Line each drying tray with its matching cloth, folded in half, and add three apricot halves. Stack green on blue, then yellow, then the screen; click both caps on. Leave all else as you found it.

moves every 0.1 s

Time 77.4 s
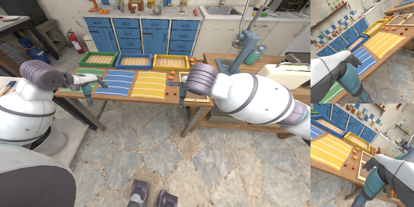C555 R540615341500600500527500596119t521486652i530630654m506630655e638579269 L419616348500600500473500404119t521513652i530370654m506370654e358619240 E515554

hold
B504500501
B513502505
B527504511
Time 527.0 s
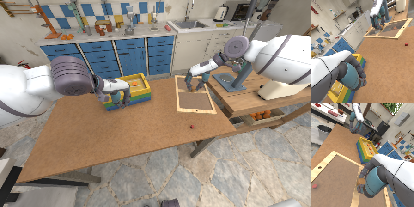C551 R556604365500600500403500525016t521536653i530575654m506570655e661546282 L461600333500600500453500412003t522455653i529437653m505427655e346555258 E488550

R469495508500511501500 L459495512500493501500
R469494508500511500500 L460494512500493500500
R468494508500511500500 L460493512500493500500
R468494509501511500500 L462494512500494500500
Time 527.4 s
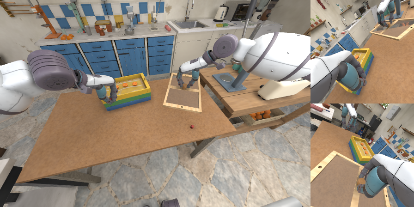C551 R544602368500600499408501539016t522536653i530575654m506570655e657547290 L445598338500600500461500408003t522455653i529437653m505427655e341553247 E488550

R467495509501511501500 L463495512500494501500
R464497509501511501500e482499525 L467497512500494501500e494493484
R462498510500511500500 L472498513501494500500
R460499510500511500500 L475499513501495500500
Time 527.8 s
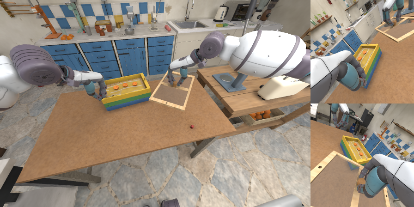C551 R530600372500600500415500553016t522536653i530575654m506570655e649547300 L432596343500600500469500405003t522455653i529437653m505427655e338550241 E488550

R460500510500511500500 L477501513500496500500
R459500510501511500500 L478501513500496500500
R459499510501511500500e469501530 L478501513500495500500
R458499510501511500500e467500530 L478500513500495501500
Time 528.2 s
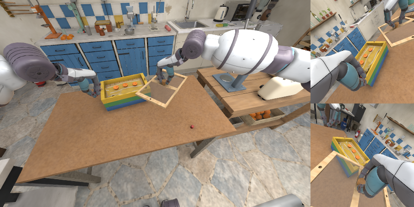C551 R513600376500600500425500566016t522536653i530575654m506570655e638548312 L423597348500600500475500403003t522455653i529437653m505427655e338550239 E488550

R459499510500511500500e466501529 L478500513501495501500
R459500510500511500500e464503528 L478501513501496500500
R459500510501512500500e462503527 L478501513500495500500
R458499510501512500500e460502526 L478500513500495500500
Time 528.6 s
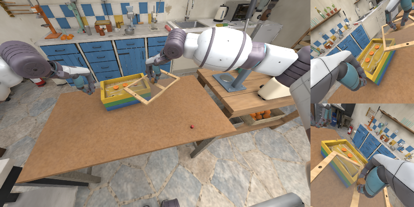C551 R497600381500600500436500577016t522536653i530575654m506570655e624549324 L414597354500600500481500402003t522455653i529437653m505427655e337550238 E488550

R458499510501511500500e458502525 L478501512500495500500
R459500510501511500500e458501523 L478501512501496500500
R459500510501511500500e457501521 L478500513501496500500
R459500510500511500500e455501520 L478500513501495501500
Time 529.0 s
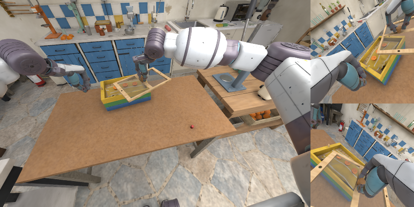C551 R481600385500600500449500586016t522536653i530575654m506570655e607550333 L405597359500600500487500401003t522455653i529437653m505427655e337550237 E488550

R460500510500511500500e454501518 L478501513500495501500
R462501509500511500500e455500516 L480502512500496500500
R465500509501510500500 L482501512500496500500
R470502507501508500500 L486502511500496500500
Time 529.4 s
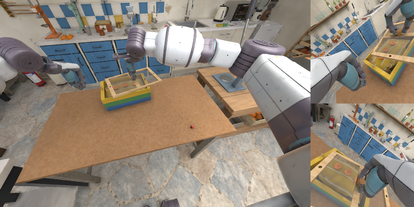C551 R465601389500600499463501593016t522536653i530575654m506570655e589550340 L397598364500600500493500400003t522455653i529437653m505427655e338550238 E488550

R475502506501507500500 L489502510
R479503505501506500500 L492502510501497500500
R481503505501506500500 L492503510501497501500
R481504504501506500500 L493503510500497501500
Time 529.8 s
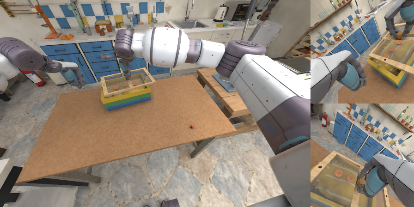C551 R456602391500600500471500596016t522536653i530575654m506570655e578551342 L393599368500600500498500400003t522455653i529437653m505427655e338551240 E488550

R482504504500506500500e479499503 L493503509500497500500
R484504503500505500500 L494503508500497500500
R487501503500504500500 L494502506
R491501501t503522494 L497502504500499500500
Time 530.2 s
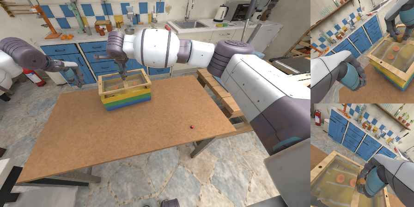C551 R449604393500600500478500598016t522536653i530575654m506570655e570551344 L390600372500600500501500400003t522455653i529437653m505427655e339552243 E488550

R496500501501501500500
R499500501 L500500501
hold
hold
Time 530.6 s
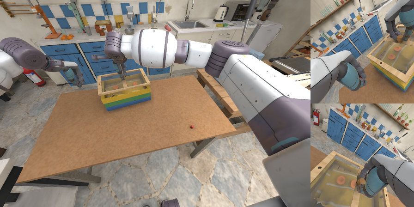C551 R448604393500600501479499598016t521536653i530575654m506570655e568551344 L390600373500600500502500400003t522455653i529437653m505427655e339552243 E488550

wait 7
R500501500
R499502500499501499500
R498504500 Lt494486495i500501500
R498504500499501498500
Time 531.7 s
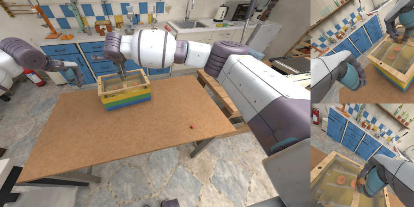C551 R448605393501600500480501598016t521536653i530575654m506570655e567552344 L390600373500600500502500400003t521455653i529437653m505427655e339552243 E488550

R499505500500501498500
R499504500
R499505500
R500506500
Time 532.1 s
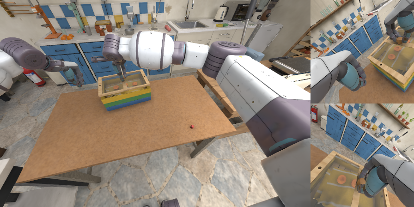C551 R448607394503600500481501598016t521536653i530575654m506570655e566552344 L390600373500600500502500400003t521455653i529438653m505427655e339552243 E488550

R500506500
R500506500
R500506500
R500506500
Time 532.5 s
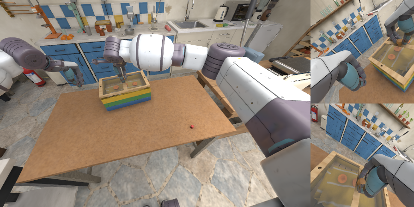C551 R448609393503600500481501598016t521536653i530575654m506570655e566554344 L390600373500600500502500400003t521455653i529438653m505427655e339552243 E488550

R500505500
R500505500e500500500
R500506500e500500500
R500505500e500501500
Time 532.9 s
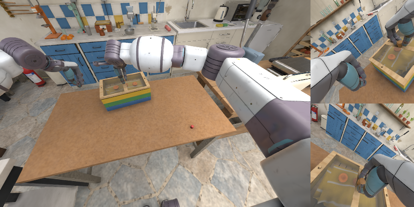C551 R448612394503600500481501598016t521536653i530575654m506570655e566555344 L390600373500600500502500400003t521455653i529438653m505427655e339552243 E488550

R500504500e499501500
Lt496486495m501514493
R500500500
hold
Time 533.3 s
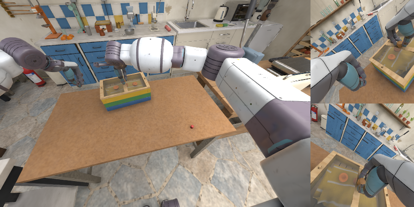C551 R448612394503600500481501598016t521536653i530575654m506570655e565555344 L390600373500600500502500400002t521455653i529438653m505427655e339552243 E488550

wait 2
L500500500
hold
Rt504518495i499485495m500498499
Rt501507499i499494499m500499500
Rt500499500i500501500m500501500
hold
Rm500501500
Rt500500499i500501500m500501500
Rt500498500i500502500m500503500
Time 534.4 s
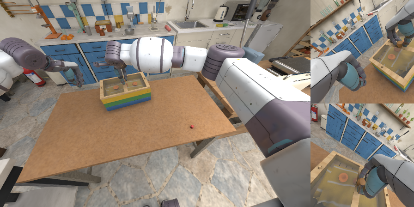C551 R448612394503600500481501598021t521533653i530578655m506572655e566555344 L390600373500600500502500400002t521455653i529438653m505427655e339552243 E488550

Rt500494500i500507500m500509500
Rt501492500i500510500m500515499
Rt501492500i500510500m500515499
Rt500497500i500505500m500509500
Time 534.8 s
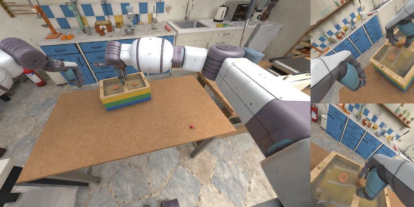C551 R448612394503600500481501598043t521525653i530588654m506587654e566555344 L390600373500600500502500400002t521455653i529438653m505427655e339552243 E488550

Rt500501500
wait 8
R500499500
R500496500
R500490500
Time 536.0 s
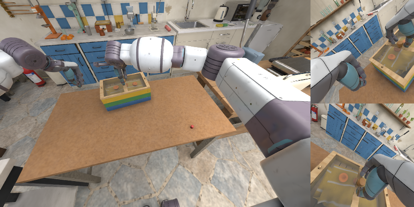C551 R448612394503600500481501598042t522526653i530589654m506589654e566555344 L390600373500600500502500400002t521455653i529438653m505427655e339552243 E488550

R501483499
R505478497
R511475495500498500500
R521477491500496500500
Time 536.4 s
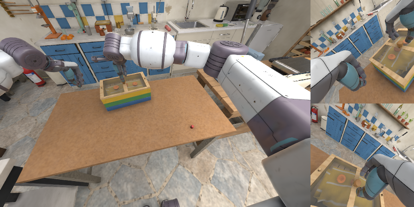C551 R449604392503600500480501598042t522526653i530589654m506589654e568551344 L390600373500600500502500400002t521455653i529438653m505427655e339552243 E488550

R530480487500495501500
R538484483499493502500e547493493
R542488481499492502500e551494490 L502500501t497486495
R543495479499492501500e552497487 L503500501
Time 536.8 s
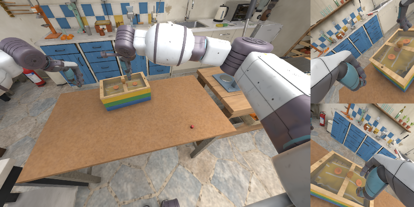C551 R463597386501600500471500596042t522526653i530589654m506589654e585548341 L390600373500600500502500400002t521455653i529437653m505427655e339552243 E488550

R542501477499493500500e550501485 L505499502
R541506475499493500500e549503483 L506500502
R541509475499493500500e548504481 L507500503
R542510475499492500500e548504478 L506499503
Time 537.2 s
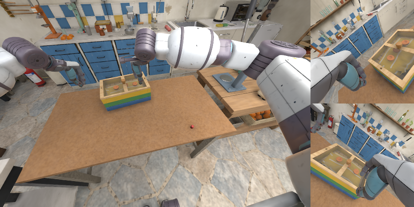C551 R479598376500600501462499592042t522526653i530589654m506589654e605549334 L392600373500600500502500400002t521455653i529437653m505427655e340552245 E488550

R542510474499492500500e546502476 L506499503
R541509474499492500500 L506499502
R541510474499493500500 L507500502
R541510475499493500500 L506500503
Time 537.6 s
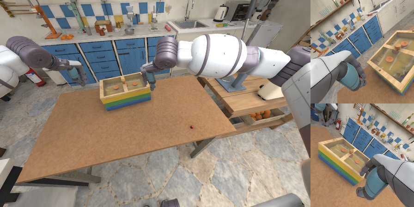C551 R496602366500600501452500588042t522526653i530589654m506589654e624551324 L395600374500600500502500400002t521455653i529437653m505427655e340552247 E488550

R542510475499493500500 L507500503
R542510475499493500500 L507499503
R542510475499493500500e542496461 L507499503
R541509475499492499500e540493460 L506499503
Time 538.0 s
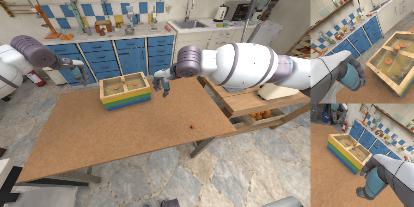C551 R512606356500600500444500583042t522526653i530589654m506589654e641551309 L397599376500600500502500400002t521455653i529437653m505427655e341553249 E488550

R541509475499492499500e540493457 L506500502
R541510474499493500500e537495454 L506501502
R541510475500493500500 L507500502
R540509475500493500500 L508498503
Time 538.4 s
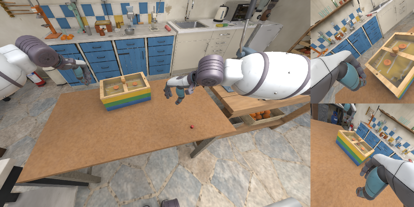C551 R529610346500600501435500576042t522526653i530589654m506589654e656549290 L400600377500600500502500400002t521455653i529437653m505427655e342553251 E488550

R539511475499493500500 L509500503
R536512476499495500500 L510500505
R532514478499496500500 L512499506
R528516478499496500500 L515499507
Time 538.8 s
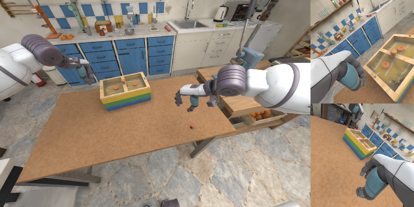C551 R543615336500600500429500571042t522526653i530589654m506589654e666546271 L404599378500600500502500400002t521455653i529437653m505427655e344554254 E488550

R526517479499497500500 L517499507
R525518479500497500500 L517499507
R524518480500497500500 L516499507
R520518483 L514499506
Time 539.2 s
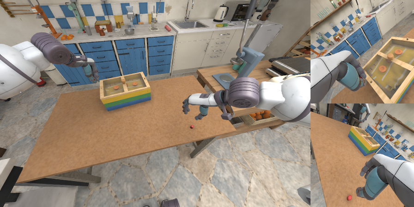C551 R553622327500600500426500567042t522526653i530589654m506589654e672543257 L411599381500600500502500400002t521455653i529437653m505427655e346555259 E488550

R516519487499499500500 L510500504
R510518492 L506500503e502497505
R505516496500499499500 L503500502
R501510499
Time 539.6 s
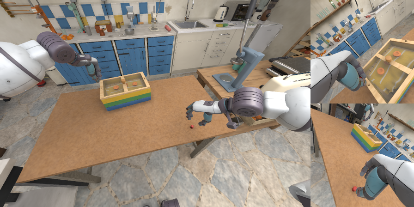C551 R558629323500600500425500567042t522526653i530589654m506589654e673542251 L414599382500600500502500400002t521455653i529437653m505427655e348554262 E488550

R500505500
R500502500
hold
hold
L500502500
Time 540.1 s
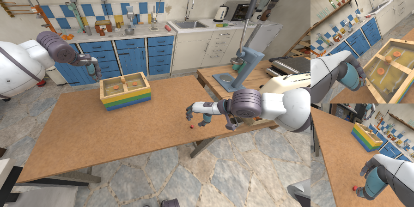C551 R558630323501600500425501566042t522526653i530589654m506589654e673542252 L414599382500600500502500400002t521455653i529437653m505427655e348554262 E488550

L500504500
L500509500
L500512499
L500515499
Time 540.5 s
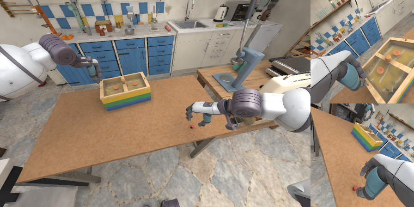C551 R558630323501600500425501566042t522526653i530589654m506589654e673542252 L414602382500600500502500400002t521455653i529437653m505427655e348555261 E488550

L500515500
L500516500
L500515500
L500511500
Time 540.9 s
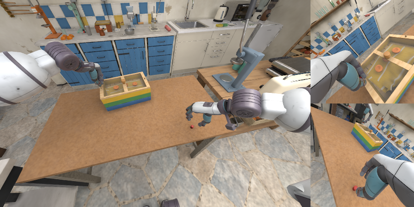C551 R558630323501600500425501566042t522526653i530589654m506589654e673542252 L414608382500600500502500400002t521455653i529437653m505427655e348558261 E488550

L500506500
hold
hold
hold
L500501500
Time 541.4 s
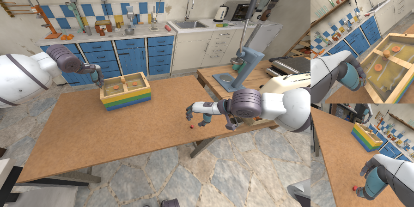C551 R558630323501600500425501566042t522526653i530589654m506589654e673542252 L414609382500600500502500400002t521455653i529437653m505427655e348559261 E488550

hold
L500502500
L500502500
L500503500
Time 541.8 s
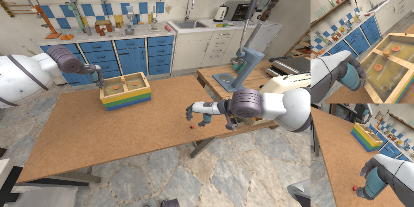C551 R558630323501600500425501566042t522526653i530589654m506589654e673542252 L414610382500600500502500400002t521455653i529437653m505427655e348559261 E488550

L500503500
L500503500
L500503500
L500503500
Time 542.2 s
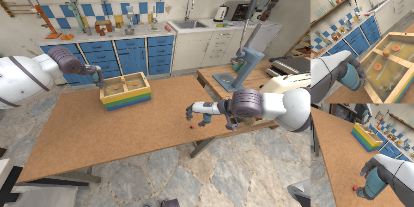C551 R558630323501600500425501566042t522526653i530589654m506589654e673542252 L414611382500600500502500400002t521455653i529437653m505427655e348559261 E488550

L499503500
L499503501
L499504501
Lt497485495
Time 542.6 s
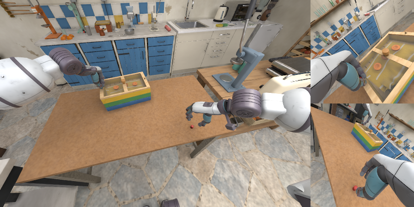C551 R558630323501600500425501566042t522526653i530589654m506589654e673542252 L414612382500600500502500400002t522455653i529437653m505427655e348560261 E488550

L499503500t497483494m502515493
L499500500t497479492i500503499m502516492
hold
hold
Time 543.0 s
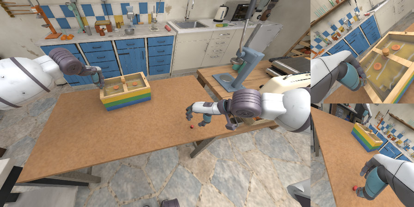C551 R558630323501600500425501566042t522526653i530589654m506589654e673542252 L414612382500600500502500400002t522455653i529438653m506427655e348560261 E488550

Li500502499
hold
hold
L500501501t501486495i500504498m500509497
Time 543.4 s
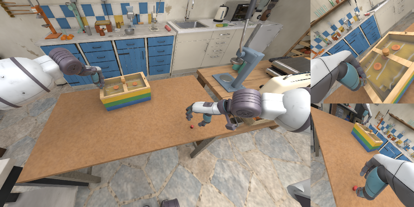C551 R558630323501600500425501566042t522526653i530589654m506589654e673542252 L414612382500600500502500400002t522455653i530438653m506427655e348560261 E488550

L500503501
L500504500t501485495i500505498
L500505500t500483494i499506497m500510496
Lt500481493i499507497m500511496
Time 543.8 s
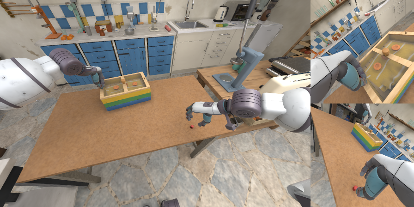C551 R558630323501600500425500566042t522526653i530589654m506589654e673542252 L414613382500600500502500400001t523454652i529440652m505427655e348560261 E488550

Lt501480492m501511495
Li500508497
hold
L499505500
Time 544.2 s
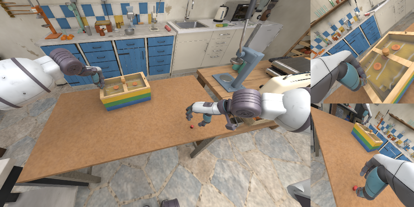C551 R558630323501600500425501566042t522526653i530589654m506589654e673542252 L414613382500600500502500400000t524454652i530440652m506427655e348560261 E488550

hold
hold
hold
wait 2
L500506500
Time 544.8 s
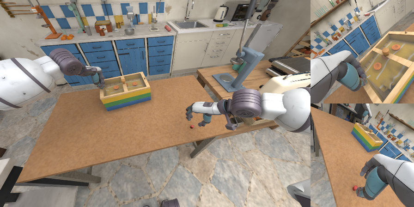C551 R558630323501600500425500566042t522526653i530589654m506589654e673542252 L414613382500600500502500400000t524454652i530440652m506427655e348560261 E488550

L500508500
L500511500
L499512500
L499513500499500499500
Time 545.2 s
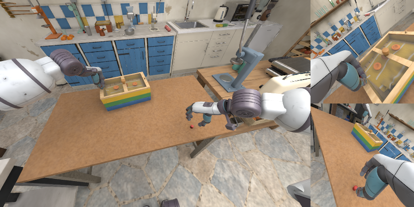C551 R558630323501600500425500566042t522526653i530589654m506589654e672542253 L414613383500600501502501400000t524454652i530440652m506427655e348561261 E488550

L499513500
L499514500
hold
L500514500
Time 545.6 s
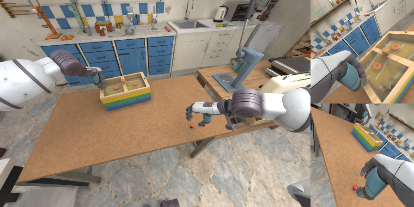C551 R558630323501600500425500566042t522526653i530589654m506589654e672542253 L414614383500600501502501400000t524454652i530440652m506428654e348561261 E488550

L500515500
hold
L499514500
L499514500
L499515500
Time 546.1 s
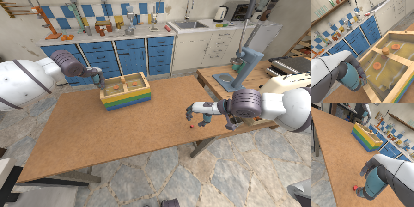C551 R558630324501600500425500566042t522526653i530589654m506589654e672542253 L414614383500600501502501400000t524454652i530440652m506428654e348561261 E488550

hold
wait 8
L499508501
L499513500
L500514500
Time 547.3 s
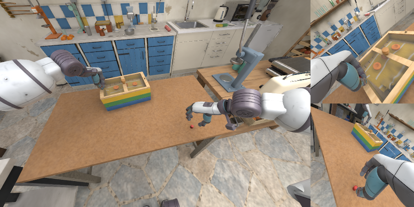C551 R558630323501600500425500566042t522526653i530589654m506589654e672542252 L414614383500600501502501400000t524454652i530440652m506428654e348562261 E488550

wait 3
L499512500
L499510500
L499509500
L499508500
hold
hold
L500507500
L499505500
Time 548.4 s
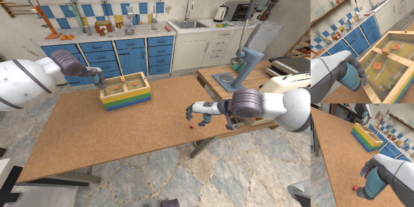C551 R558630323501600500425500566042t522526653i530589654m506589654e673542252 L414614383500600500502500400000t524454652i530440652m506428654e348562261 E488550

L499504500
L499503500
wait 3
L500502500
hold
L500501500
hold
hold
Lt499486496i499504498m501509497
hold
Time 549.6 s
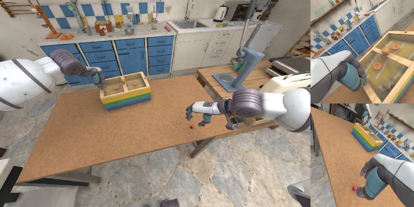C551 R558630323501600500425501566042t522526653i530589654m506589654e673542252 L414614382500600500502500400001t524455652i530440652m506427655e348561261 E488550

Lt499486496
L499501500t499484494i500506497m500510496
L499500500t500481493i500507497m500511496
Lt500479492i500508496
L499499500
Li499509496m502512495
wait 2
